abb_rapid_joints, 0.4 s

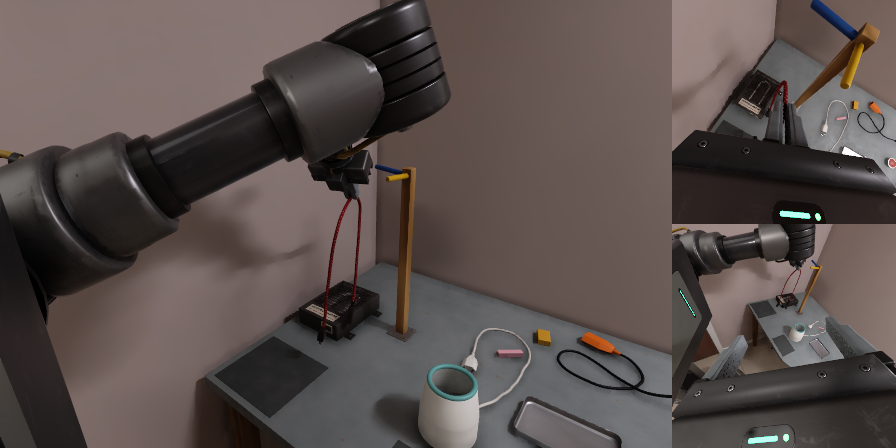R joints 94 47 -30 132 -63 26 -84, 372 -109 1407, 13 91 -40, 91 5 42, 110. L joints 112 -9 95 106 55 -12 40, 548 607 1200, 45 51 -73, 75 -66 0, 5. Torso joints 808. Base. Camera 244 -111 1427, 33 88 -36, 93 -36 -2
T_ROB_R: MoveAbsJ [93.5,47.5,-30.2,132.5,-63.4,26.2,-83.7], vmax, fine, tool0;
T_ROB_R: g_MoveTo 110.0;
T_ROB_L: MoveAbsJ [112.0,-9.5,94.7,105.5,55.1,-12.3,40.3], vmax, fine, tool0;
T_ROB_L: g_MoveTo 5.3;
Set_torso [807.7];
Set_base [0.0,0.0,0.0];

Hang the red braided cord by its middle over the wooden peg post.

T_ROB_L: MoveAbsJ [117.6,-9.8,90.8,102.2,58.1,-5.2,40.0], vmax, fine, tool0;
T_ROB_L: g_MoveTo 0.0;
